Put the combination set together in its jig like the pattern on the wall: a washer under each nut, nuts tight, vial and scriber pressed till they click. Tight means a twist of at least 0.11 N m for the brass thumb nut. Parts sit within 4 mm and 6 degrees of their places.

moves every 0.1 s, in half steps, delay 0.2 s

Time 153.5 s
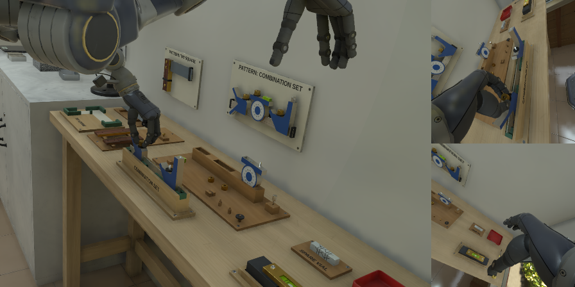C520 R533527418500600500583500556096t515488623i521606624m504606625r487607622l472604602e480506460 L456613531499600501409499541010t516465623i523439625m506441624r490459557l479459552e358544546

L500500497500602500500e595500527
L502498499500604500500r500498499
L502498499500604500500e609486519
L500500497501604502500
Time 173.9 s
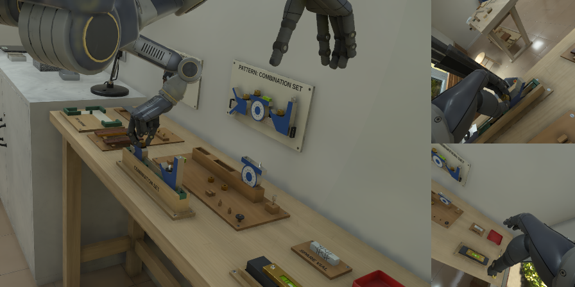C520 R533527418500600500583500556096t515488623i521606624m504606625r487607622l472604602e480506460 L457613531500600500591501541009t514465624i524441625m505441625r490457556l478458551e413538551

L497498497502486499500t500499500i500501500m500501500
L499498498500448500500t500501500i500499500m500499500e474508506
L497498500500410500500t500502500i500497500m500497500
L497498500500392500500t500503500i500496500m500496500e422522513
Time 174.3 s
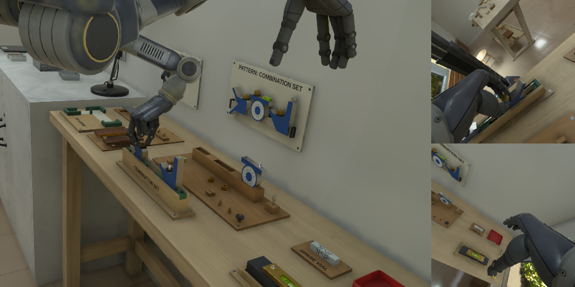C520 R533527418500600500583500556096t515488623i521606624m504606625r487607622l472604602e480505460 L457613531500600500587500549011t514466624i524441625m505440626r490457556l478458551e412538551

L496498498500390500500t500503500
L496498498500390500500e400524502
L497498497500390500500t501501500i500499500m500498500r500502502l500501502e392518496
L497496497500390500500t501501500i500499500r500501503l500501503
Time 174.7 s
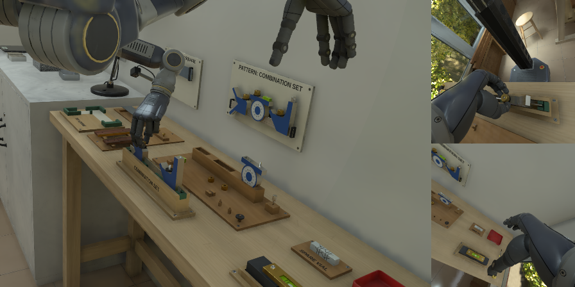C520 R533527418500600500583500556096t515488623i521606624m504606625r487607622l472604602e480506460 L457613531500600500525500597018t514470624i524437625m505436626r490457556l478458551e397542554

L497498497500390500500i500499500r500502507l501502506e391514478
L497498497502390499500t500501500i500499500m501500499l501501504
L499498496502398499500t500501500r500500504l500500503e414492475
L501496494499436498500m501500500r500500502l500500502
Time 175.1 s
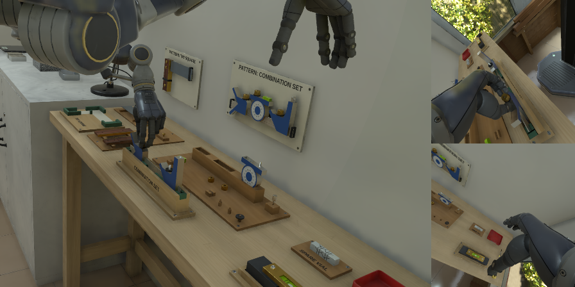C520 R532527418500600500583500556096t515488623i521606624m504606625r487607622l472604602e480506460 L456612531499600500445499584020t515471624i524436625m505435626r490459561l478460556e373546551

Lr500500502
L502500499500496500500
Ll501500501
Lr500501501
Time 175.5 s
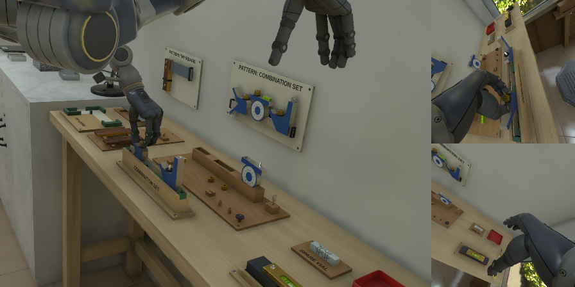C520 R532527418500600500583500556096t515488623i521606624m504606625r487607622l472604602e480506460 L456612531500600500418500557021t514471624i524435625m507435625r490459565l478460558e361545548

hold
hold
L497500497
L497500497
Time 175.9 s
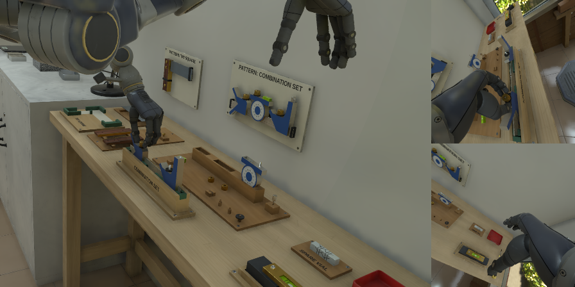C520 R533527418500600500583500556096t515488623i521606624m504606625r487607622l472604602e480506460 L456612531500600500417500557021t514471624i524435625m507435625r490460566l479460559e361545548

hold
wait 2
Lt501496500i500505500m500505500
hold
Lt500496500i500505500m500506500
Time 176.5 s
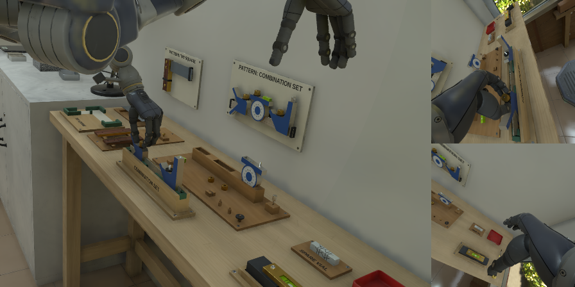C520 R533527418500600500583500556096t515488623i521606624m504606625r487607622l472604602e480506460 L456612531500600500418500557021t514471624i524435625m507435625r490460566l479460559e361545547

Lt500497500i500505500m500500499
Lt500497500i500505500
Lt500498499i499502499m499503499
Lt501492498i499504498m499507499r500500498l500500499
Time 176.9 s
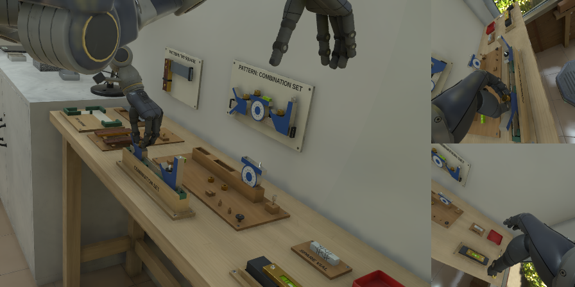C520 R533527418500600500583500556096t515488623i521606624m504606625r487607622l472604602e480506460 L456612531500600500418500557013t515467624i524441626m507439626r490460566l479460559e361545547

Lr500500497l500500497
L499500498500522500500t501491497m500505498l501500497
L499500498500558500500t501489496i499505498m500505497r500500497e547506516
L500500497500584500500t500488496i498507498m500506497r500500497l501499498
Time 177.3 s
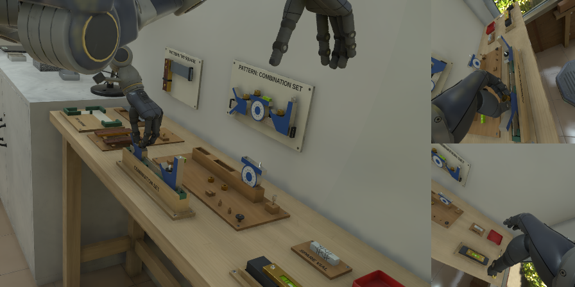C520 R533527418500600500583500556096t515488623i521606624m504606625r487607622l472604602e480506460 L456612531500600500418500557010t515466624i524442625m506441626r490460564l478460558e361545547

L502500499500594500500t500488496l500500498e589498525
L502500499500594500500t500487496m500507498r500500497l500500498
L500498497502594499500t500486495i499508497m500508497l500500498e598486518
L500500497502594499500t500484494r500499497l500499498
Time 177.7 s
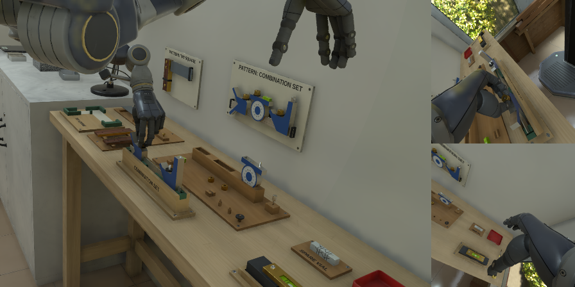C520 R533527418500600500583500556096t515488623i521606624m504606625r487607622l472604602e480506460 L456613531500600500459500591009t516466624i524442625m506441625r490460561l479460555e374546551

L500500497501594502500t500482494i498509497m500509496l500499498e599480504
L500500497501594502500
L502500496500594500500m499509496r500499499l500499499e587478493
L499500496502594499500
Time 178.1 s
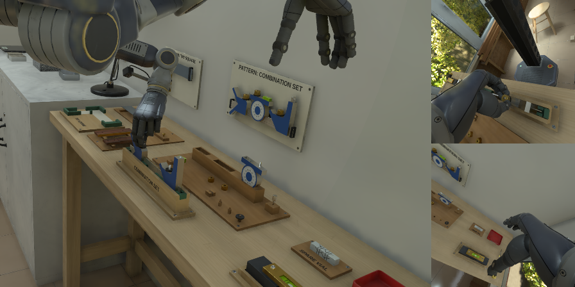C520 R533527418500600500583500556096t515488623i521606624m504606625r487607622l472604602e480506460 L456612531500600500528500596009t516466624i524442625m507441625r490460558l478459552e394543554

L499500496502594499500e568478488
L499500496501572502500i499509496r500499499
L500500497501536502500
Lt495486495i498508497m500506498r500499499
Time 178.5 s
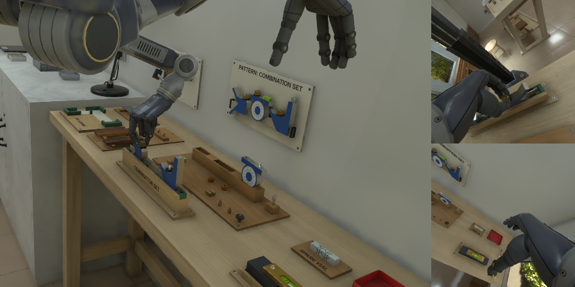C520 R533527418500600500583500556096t515488623i521606624m504606625r487607622l472604602e480506460 L457612531500600500584500555009t518465624i523442626m506442625r490459557l478458551e410538552

Lm500506497r499499499
Lt495485494i498509497m500507497
Lt495484493i498511496
hold
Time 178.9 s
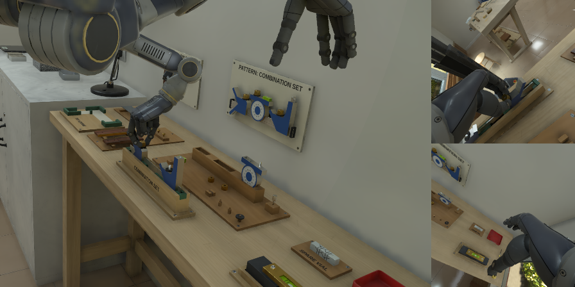C520 R533527418500600500583500556096t515488623i521606624m504606625r487607622l472604602e480506460 L457612531500600500591500541008t518465624i524441625m505442625r490458556l478458551e414537551

L499502498t495484494i498510496
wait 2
L499500498502496499500t497488496i499507498m500505498
L499500498502486499500t499496498i500502499m500502499
L499500498500454500500t501500500i500499500m500499500e475510505
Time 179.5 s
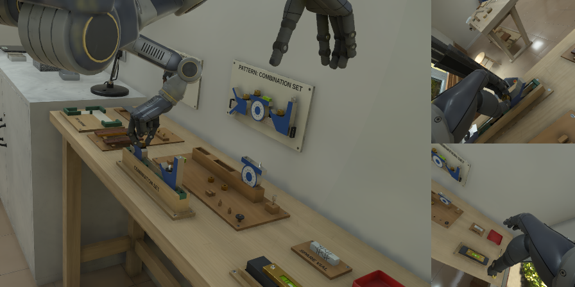C520 R533527418500600500583500556096t515488623i521606624m504606625r487607622l472604602e480506460 L457613531500600500591500541008t516465624i524442625m505443625r489457556l478458551e413537551

L499500498499420498500t501502500i500498500m500498500
L497500500499404498500t501502500i499497500m500497500e432520512
L497498500500402500500t501503500i499496500m500497500
L497496500500402500500i500497500m500497500e413520505
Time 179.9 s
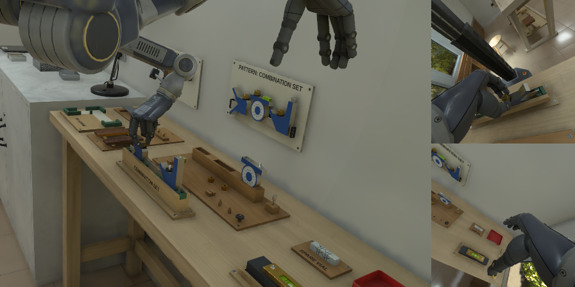C520 R533527418500600500583500556096t515488623i521606624m504606625r487607622l472604602e480505460 L457613530500600500566500575013t516468624i524439625m505440625r489457556l478458551e407540553

L497498497500408500500t500501500i500498500m500497500r500500501
L497498497500442500500t499501500i500499500r500501502l500500503
Li500499500m501498500r500502506l501502505
Lt499502500r500501504l501503504
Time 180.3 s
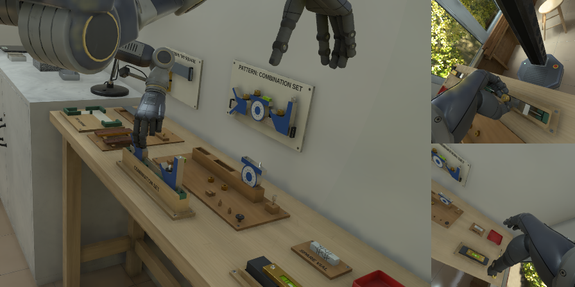C520 R532527418500600500583500556096t515488623i521606624m504606625r487607622l472604602e480505460 L456613531500600500503500600019t517470624i523436625m505436625r490458556l478458551e389544554

Ll501502504
L500498497500500500500r501502503l501501504
Lr501502503l500500503
Lt499497500i500504500m500504500r500500504l500500502
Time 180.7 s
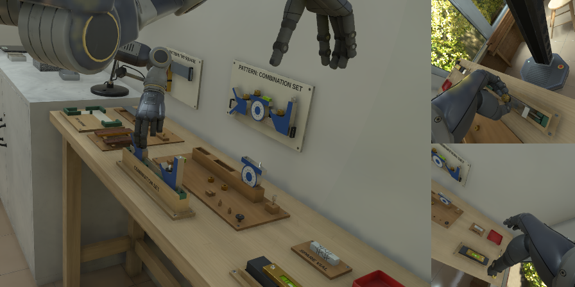C520 R533527418500600500583500556096t515488623i521606624m504606625r487607622l472604602e480505460 L457613531500600500500500600021t516471624i523435625m506435625r490459561l478461557e386545553

Lt499497501
Li500505500m500504500
Lt500497500i500505500m500504500r500500501
Lt500495500i500505500m500505500
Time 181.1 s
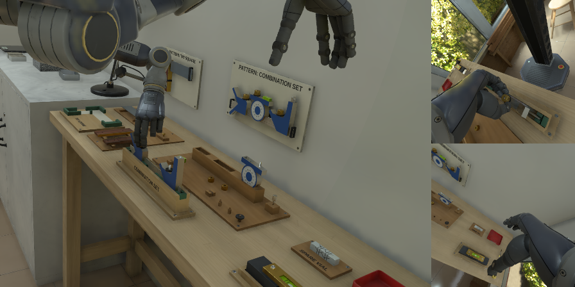C520 R532527418500600500583500556096t515488623i521606624m504606625r487607622l472604602e480505460 L456612531500600500499500600016t515469624i524439625m506438625r490460565l478461560e386545553

Lt500495500i500499500m500499500
Lt500495499i500502499m500501499
Lt501488496i499506498m500505497r500500498l501499498
L499500498t502483493i498511496m499510495r500500497
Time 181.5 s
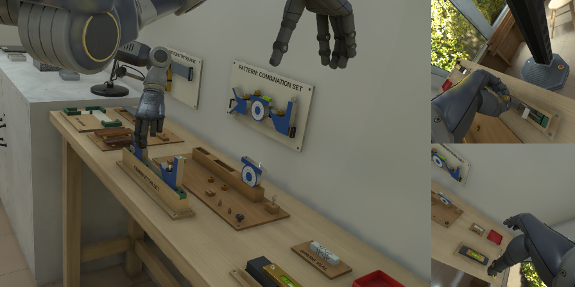C520 R533527418500600500583500556096t515488623i521606624m504606625r487607622l472604602e480505460 L456612531500600500500500600012t515467625i524440626m506439626r490460566l478461560e386545553

Lt502482493i498511496m499510495r500500497l501500497
L499498498500524500500i498511496m499511496r500500497l501500498e527490504
L499498498502564499500t500488496i498507498m500508498r500500497l500500498
L500500497502592499500r500500497l500500498e588480500
